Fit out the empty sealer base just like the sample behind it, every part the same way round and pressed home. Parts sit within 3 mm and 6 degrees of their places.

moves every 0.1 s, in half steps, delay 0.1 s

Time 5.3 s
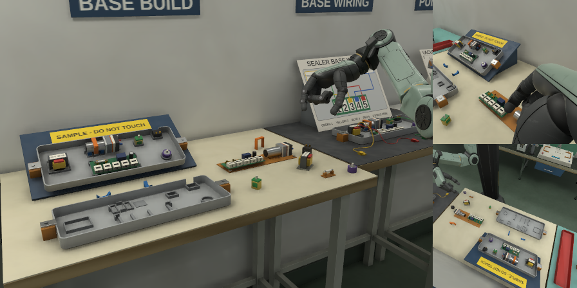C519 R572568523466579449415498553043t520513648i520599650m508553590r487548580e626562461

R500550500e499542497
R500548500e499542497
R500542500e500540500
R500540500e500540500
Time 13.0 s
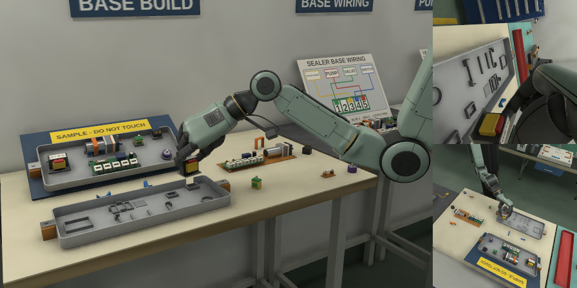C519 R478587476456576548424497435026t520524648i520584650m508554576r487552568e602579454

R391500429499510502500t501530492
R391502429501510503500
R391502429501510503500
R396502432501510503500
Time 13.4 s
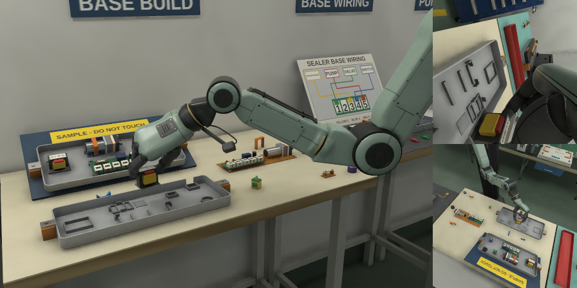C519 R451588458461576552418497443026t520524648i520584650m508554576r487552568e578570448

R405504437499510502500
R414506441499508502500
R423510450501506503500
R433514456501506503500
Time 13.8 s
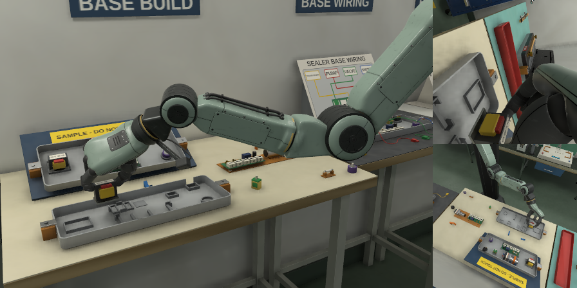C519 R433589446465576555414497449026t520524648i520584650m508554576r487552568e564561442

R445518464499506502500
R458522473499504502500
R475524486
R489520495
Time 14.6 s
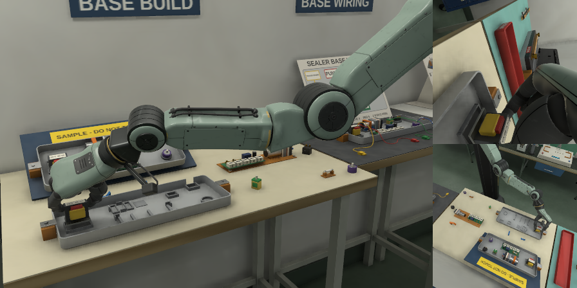C519 R421597438466576556412496452026t520524648i520584650m508554576r487552568e551548436

hold
hold
R502496501
Rt500530492
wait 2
R501500496503500499500
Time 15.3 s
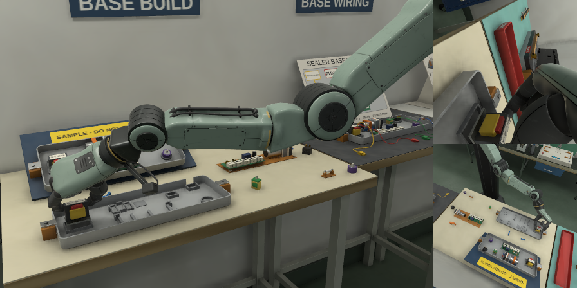C519 R421597439466576556412496452026t519524648i520584650m508554576r487552568e551548437

R500504493504500501500
R501506496
R501510498
R502510501
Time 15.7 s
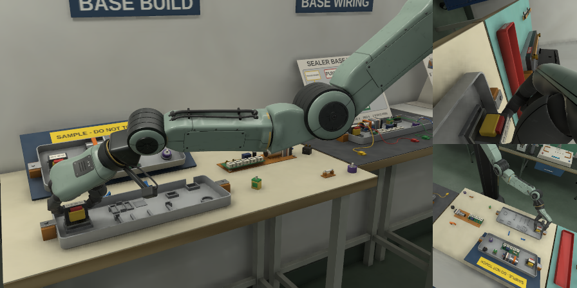C519 R421598438466574557412497452026t519524648i520584650m508554576r487552568e551547436

R502510501
R502510501
R500510500
R500506500
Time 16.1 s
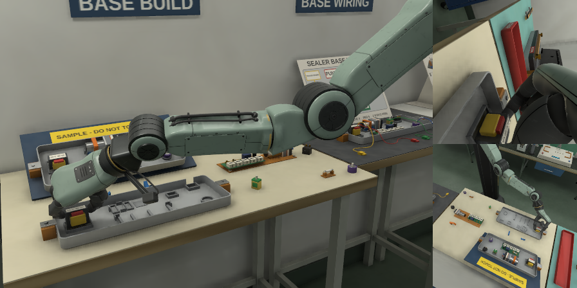C519 R421601438466574557412496452026t519524648i520584650m508554576r487552568e551547436

hold
hold
Rt500516497i502485496
R502504501t500501500i500500501
Rt500499500i500501500
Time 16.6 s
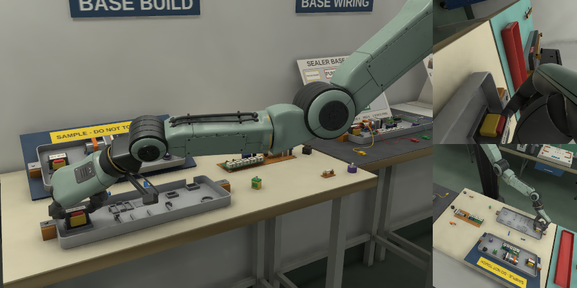C519 R421601438466574557412496452027t519523648i520585650m508554576r487552568e551547436

R503502502
R502498504t500499500i500500499
R503496502
R502492501t500495500i500504500m500500501r500500501
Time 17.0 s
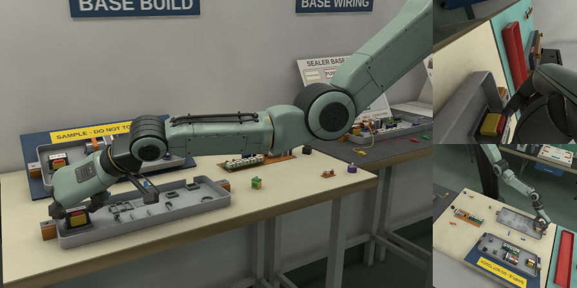C519 R422601438466574557412496452030t519522648i519587650m508554576r487552568e551548436

R503486499i500507500m500499506r500498505
R503474499t501498500m500498509r500499506
R509468497i500503500m500498509r500499506
R521466490i500499500m500500507r500499506
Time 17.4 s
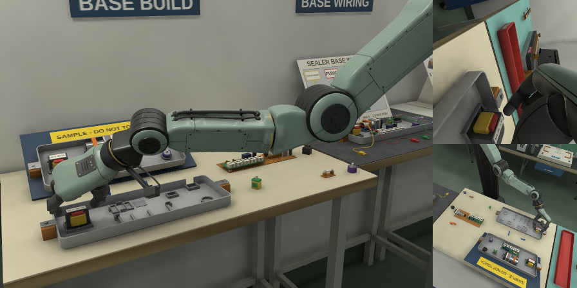C519 R422597438466574557412496452036t519518648i519594650m508552583r487551573e552549436

R533468486t500501500i500499500r500498505
R535476487501502498500m500501503r500498504
R527486491
R515494495
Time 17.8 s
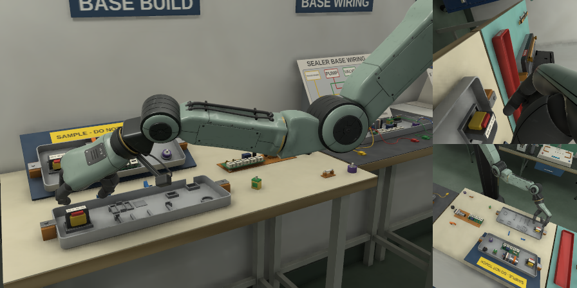C519 R429590435466574558412497453035t519519648i519593650m508553589r487548579e557554435

hold
hold
hold
hold
hold
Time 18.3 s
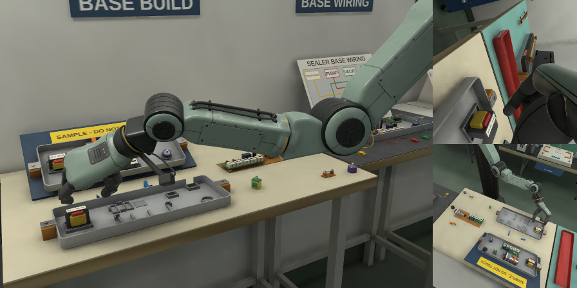C519 R430590435467574558412497453035t519519648i519593650m508553590r487548580e559555435

R498500499
hold
hold
hold
B500500503
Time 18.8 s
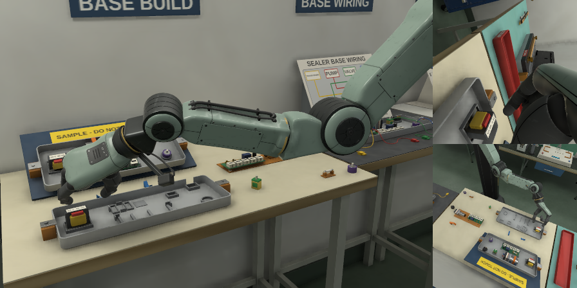C519 R430590435467574558412497453035t519519648i519593650m508553590r487548580e558555435

B500500512
B500500525
R501500496 B500500537
B500500547
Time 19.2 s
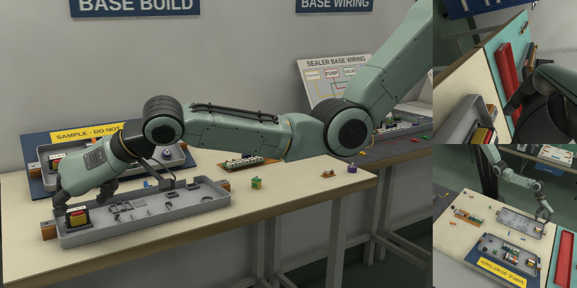C519 R430590424464575556414497448035t519519648i519593650m508553590r487548580e558555432

R501500496 B500500553
B500500557
B500500557
B500500555
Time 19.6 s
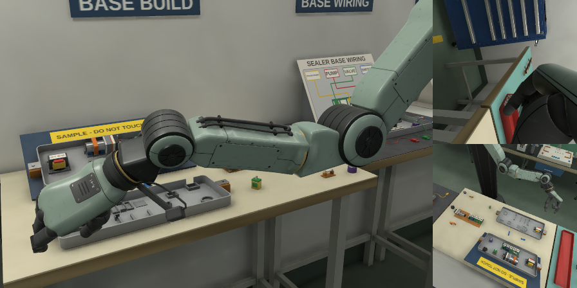C519 R434590389455575549424497435035t519519648i519593650m508553590r487548580e559555419

B500500549
B500500540
B500500529
B500500518
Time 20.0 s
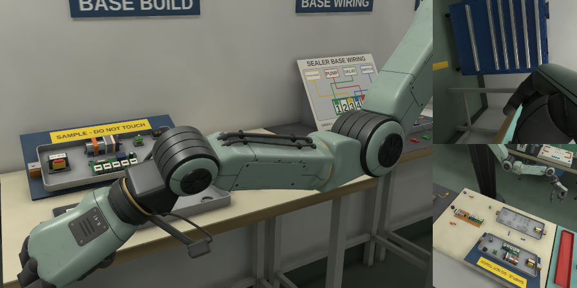C519 R443590359448574542435497424035t519519648i519593650m508553590r487548580e562555406

R499500506
hold
hold
R500498500
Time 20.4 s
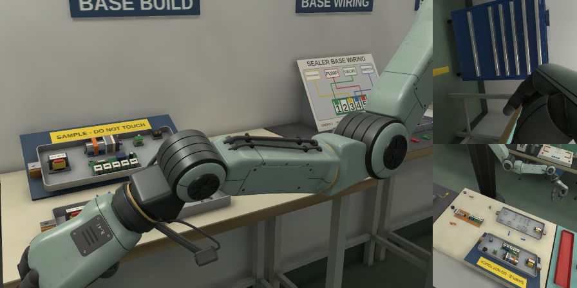C519 R444590358448574542435497424035t519519648i519593650m508553590r487548580e563555405

hold
hold
hold
R499494513499500498500t500497500i500503500
R498488526498502497500t500494500i500506500
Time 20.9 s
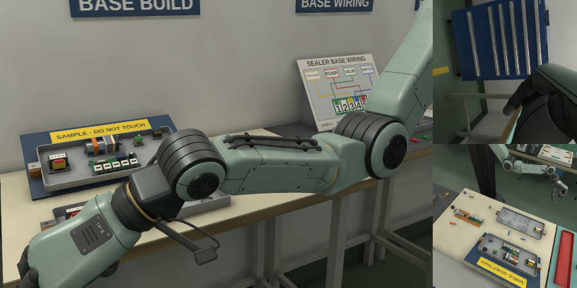C519 R443590358448575541435497424035t519519648i519593650m508553590r487548580e563555406

R495488542495504496500
R494488561494504495500
R491490582494506492500
R489490596490508490500
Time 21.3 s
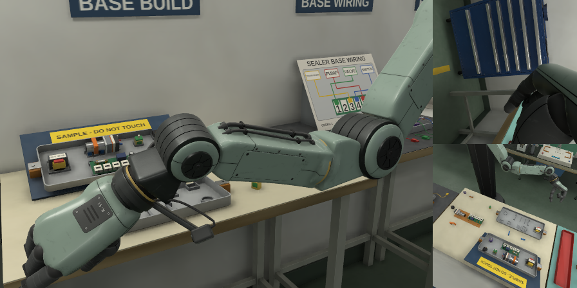C519 R443588367451577540434497425043t519514648i519599650m508553590r487548580e562557410

R488490608488508489500
R488490618488510489500
R487492624488510486500
R485494625488510486500
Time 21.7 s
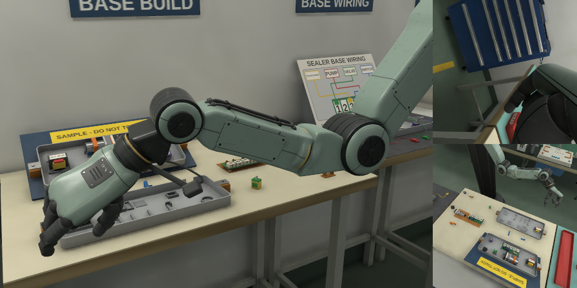C519 R440586390459584536429496430043t519513648i519599650m508553590r487548580e561560421

R485496625486510488500
R488500626486510488500
R488502626488510489500
R489508623486510490500
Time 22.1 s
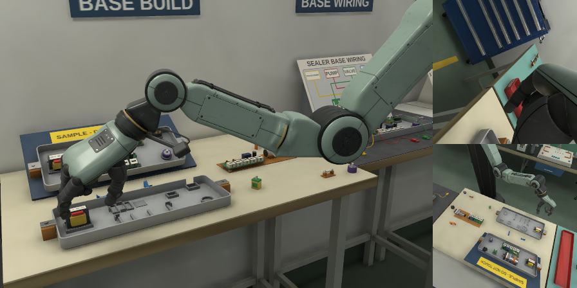C519 R438586418470591529424496435043t519513648i519599650m508553590r487548580e556558434

R487512624486510490500
R487516624486510490500
R488518616486508490500
R490520607489508491500
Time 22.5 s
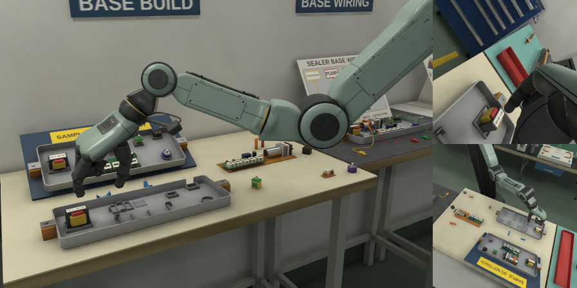C519 R435589448480596520419495442043t519513648i519599650m508553590r487548580e550553451

R491520595490508492500
R493520581491506494500
R494516568492504496500
R496514557493504497500
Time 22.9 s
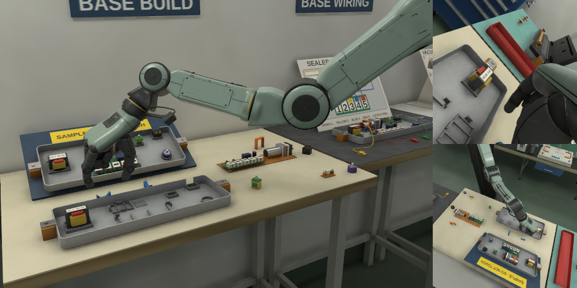C519 R433594468487598513416496446043t519513648i519599650m508553590r487548580e546546462

R497512544496504498500
R499510530497502500500
R499502516
R498500504500502500500
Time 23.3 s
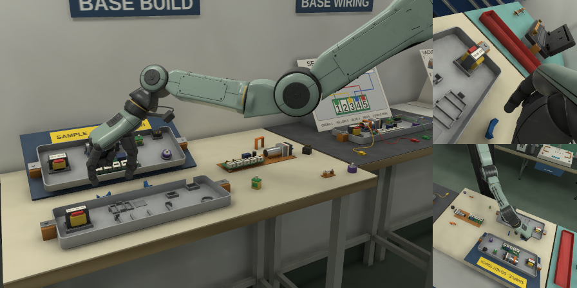C519 R432596476489599509415495448043t519513648i519599650m508553590r487548580e544543466

hold
hold
R488508494500498500500t500503500i500498500
R476516490500496500500t500507500i500495500
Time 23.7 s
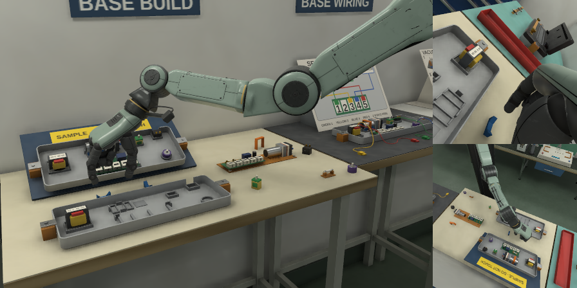C519 R432596476489599509414495449043t519513648i519599650m508553590r487548580e543541466

R471524491500494500500i500495500
R475530493t500505500i500495500
R485530496t500504500i500495500
R496528498i500495500
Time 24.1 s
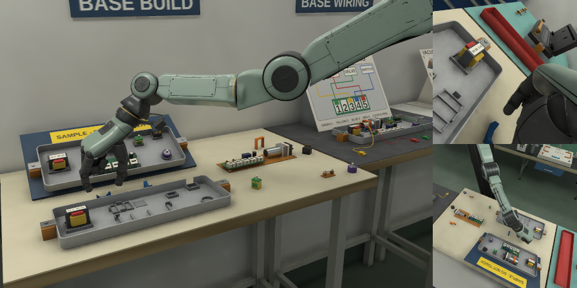C519 R426602474489599509416496446033t519520648i519593650m508553590r487548580e537531466

R500522500t500503500i500495500
R500514500t500503500i500495500
R498506501t500503500i500495500
Rt501504500i501495500
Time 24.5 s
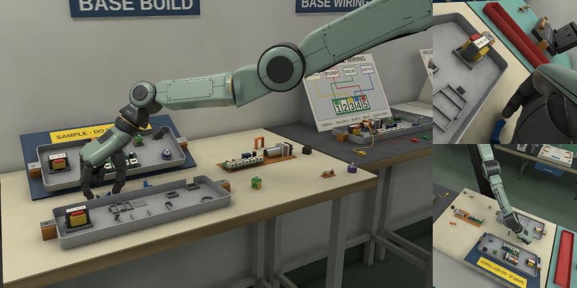C519 R426606474489599509416495446027t519524649i519587650m508553590r487548580e535529467

Ri500495500
Rt500505500i500495500
Rt500505500i500495500
Rt500505500i500495500
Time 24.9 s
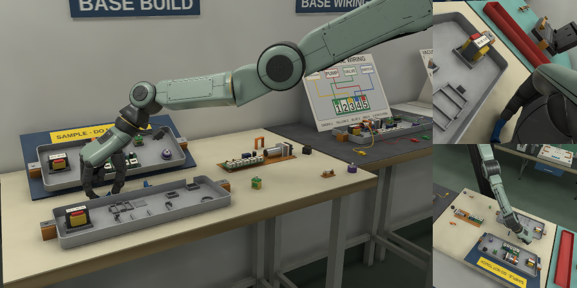C519 R426606474489599509416495446022t519525649i520582650m508553590r487548580e535529467

Rt500505500i500495500
Rt500502500i500499500
Rt501506499i501495499m499500499r500500499
Rt501512497i501490497m500499496r500500497
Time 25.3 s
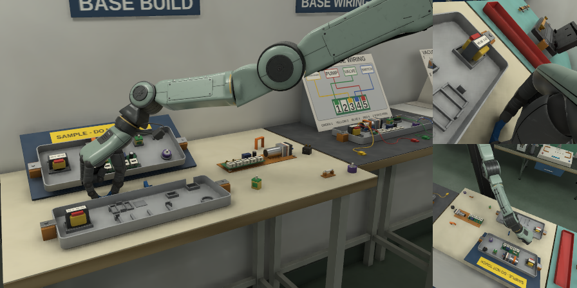C519 R426606474489599509416495446019t519527649i520578650m508553590r487548580e535529467

Rt502516496i502486496r500500496
Rm500500496r500500496
R499500498t502515497i502487496m500500496r500500497
R500488497m500500496r500500497
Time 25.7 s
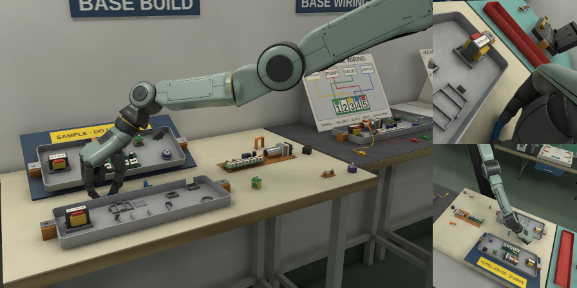C519 R426606474489599509416495446015t519530648i521576650m508552585r487548575e535529467

R502476499500502500500m500500496r500500497
R503468498501510502500
R507466495500518503500m500500496r500501497
R511468492497522502500
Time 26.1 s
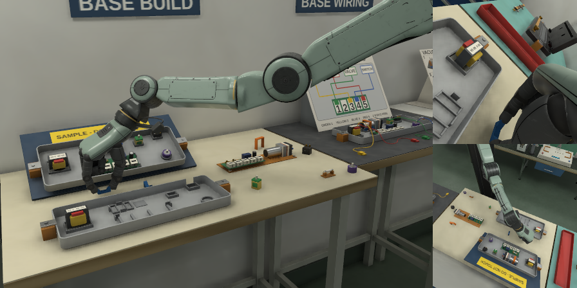C519 R426601473488599510413495451015t519530648i521576650m508553580r487548572e539535465

R513472491498530504500m500500497r500501497
R515478487499540506500m500501498r500501498
R518484485499548506500
R520488483499552508500m500501499r500502499
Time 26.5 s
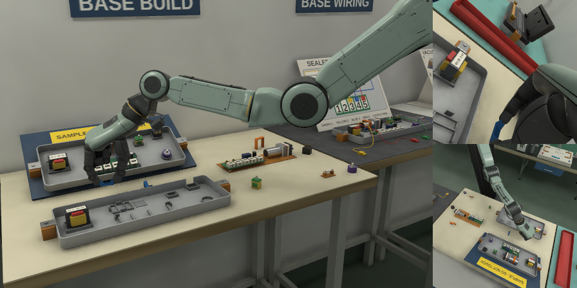C519 R430595471488599511404491475015t519530648i521576650m508553577r487550568e547548460

R522492482500556507500
R522494482500556507500
R522496482503556508500
R522500482505558507500
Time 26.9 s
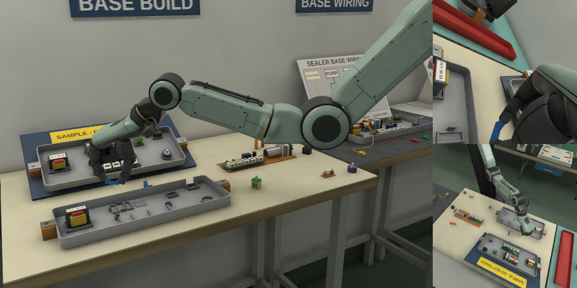C519 R435593468487598515403485517016t519530648i521576650m508554576r487552568e555558451

R521500481505558507500
R519500479505558507500
R521504481506556505500
R519504482508554504500
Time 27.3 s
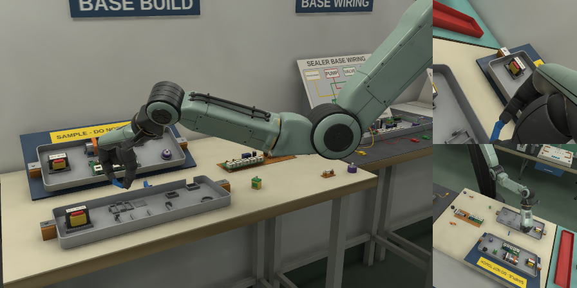C519 R440593464490597522420479556016t519530648i521576650m508554576r487552568e557560442

R516506484507548503500
R512508486507542503500
R512516489507536503500
R510524490506530501500
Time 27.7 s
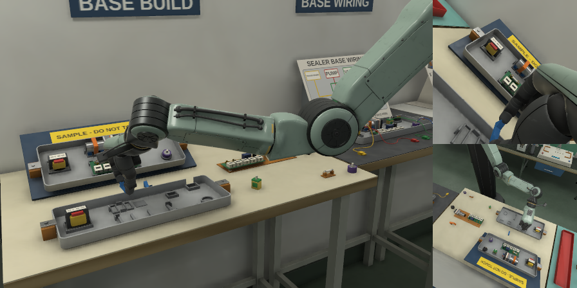C519 R443595462495596529445473579016t519530648i521576650m508554576r487552568e553555434

R507528493502520499500
R504526495502512499500
R503520498
hold
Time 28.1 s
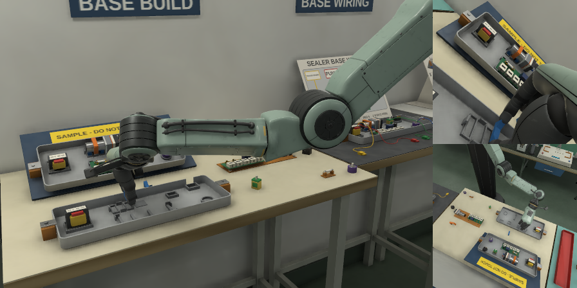C519 R445601460499595531457472586016t519530648i521576650m508554576r487552568e548550431

hold
R500500500
R497504500500502500500
R496506501
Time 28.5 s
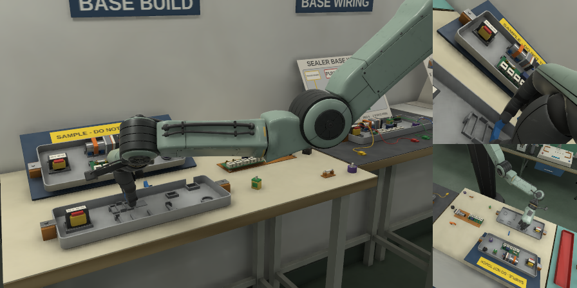C519 R445602460499595531457471586016t519530648i521576650m508554576r487552568e547549431

R497508500498502501500
R500508500
R501508502
R500508500
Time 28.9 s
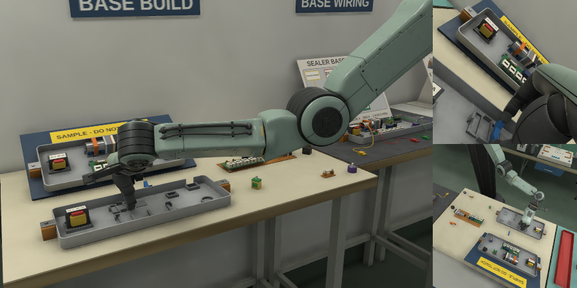C519 R445603460499595531458472586016t519530648i521576650m508554576r487552568e547549431

hold
R502506499
R502506499
hold
R502506499
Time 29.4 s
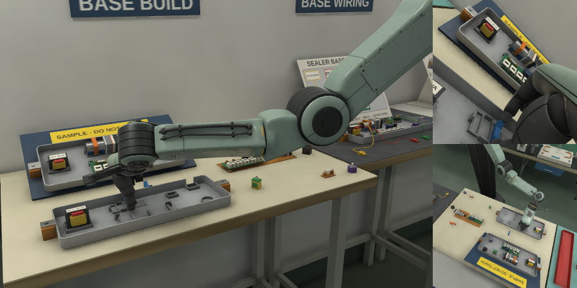C519 R445604460499595530458472586015t519531648i521577650m508554576r487552568e547549431

hold
R500500500
hold
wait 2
Rt501511498i502488497
